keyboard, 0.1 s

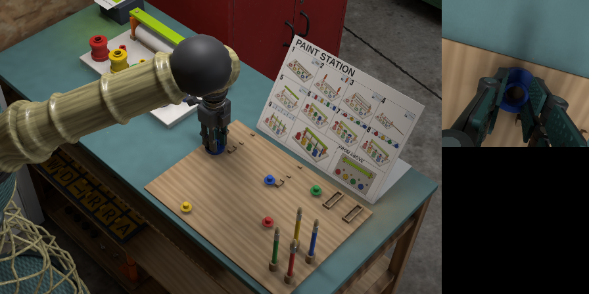R -19 1366 1289, 0 100 0, 71 0 70, 26. Base. Camera 1407, 0 73 68, 100 0 0

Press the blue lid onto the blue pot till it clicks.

> a8 r15 w8 x26
